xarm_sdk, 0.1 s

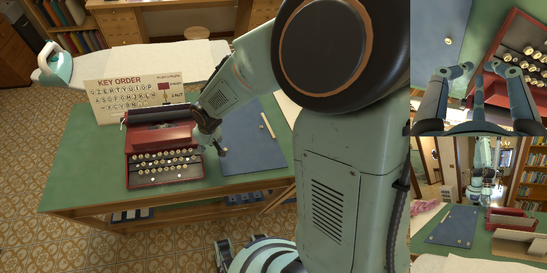R 410 146 912, 19 0 -98, 11 99 2, 23, tips 0 -19 147, 17 10 146, -16 10 146. Base. Head -8 56. Camera 42 200 1515, 55 -8 -83, -14 -99 0
arm.set_servo_cartesian([409.5, 146.3, 912.4, 178.8, 10.7, 173.3])
arm.set_gripper_position(135)
arm.move_thumb(0.0, -19.4, 146.8)
arm.move_index(16.9, 9.6, 146.4)
arm.move_middle(-15.9, 10.4, 146.2)
base.move(0.0, 0.0, 0.0)
head.move(-7.9, 56.1)

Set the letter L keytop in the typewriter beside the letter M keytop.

arm.set_servo_cartesian([412.4, 98.9, 909.2, 177.0, 4.9, 147.5])
arm.set_gripper_position(141)
arm.move_thumb(0.0, -19.2, 146.6)
arm.move_index(16.8, 9.7, 146.3)
arm.move_middle(-17.0, 9.9, 146.4)
base.move(0.3, 0.2, 0.0)
head.move(-7.9, 56.0)
